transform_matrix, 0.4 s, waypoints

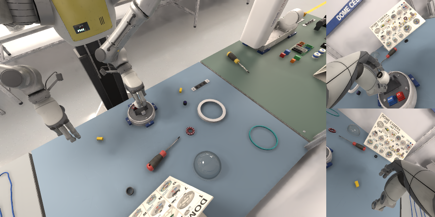R 516 -299 143, 0 0 -100, 100 0 0, 82, tips 11 2 134, 26 100 135, 7 100 135, -11 43 71. L 534 -5 102, 26 1 -97, -97 -2 -26, 36, tips 14 -24 134, 25 -77 135, 7 -76 135, -11 -47 60. Base. Camera 1004 -169 705, -50 31 -81, 58 81 -4
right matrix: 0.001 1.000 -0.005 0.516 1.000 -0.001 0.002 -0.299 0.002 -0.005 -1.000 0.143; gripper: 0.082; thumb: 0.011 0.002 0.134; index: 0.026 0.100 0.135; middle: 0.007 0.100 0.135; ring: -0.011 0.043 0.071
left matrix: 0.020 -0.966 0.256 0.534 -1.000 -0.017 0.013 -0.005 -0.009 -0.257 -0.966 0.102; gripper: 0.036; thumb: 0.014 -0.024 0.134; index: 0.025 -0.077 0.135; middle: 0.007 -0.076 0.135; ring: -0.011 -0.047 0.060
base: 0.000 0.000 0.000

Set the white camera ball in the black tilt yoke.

right matrix: 0.001 1.000 -0.005 0.516 1.000 -0.001 0.002 -0.298 0.002 -0.005 -1.000 0.143; index: 0.026 0.100 0.136; ring: -0.011 0.044 0.071
left matrix: 0.015 -0.967 0.255 0.534 -1.000 -0.013 0.008 -0.008 -0.004 -0.255 -0.967 0.096; gripper: 0.022; thumb: 0.015 -0.033 0.132; index: 0.025 -0.072 0.134; middle: 0.007 -0.071 0.134
base: -0.001 0.000 0.000
